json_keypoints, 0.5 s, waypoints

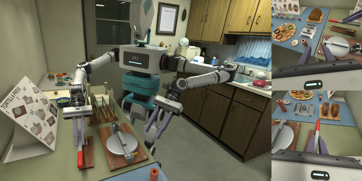R 688 58 925, 46 54 -70, 77 -64 1, 15. L 515 328 993, 70 -14 -70, -19 -98 1, 50. Base. Camera 1017 520 1398, -80 -46 -37, -52 85 5
{"right": {"points": [633.6, -7.0, 1009.2, 674.9, 69.5, 924.5, 702.0, 46.9, 924.7]}, "left": {"points": [431.2, 344.8, 1076.9, 508.6, 293.4, 993.3, 522.0, 361.8, 992.7]}, "base": [0.0, 0.0, 0.000]}

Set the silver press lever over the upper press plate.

{"right": {"points": [518.7, 90.1, 1050.1, 561.3, 164.4, 965.4, 577.7, 152.2, 965.4]}, "left": {"points": [431.2, 344.6, 1077.2, 508.5, 293.5, 993.4, 521.8, 361.9, 992.9]}}
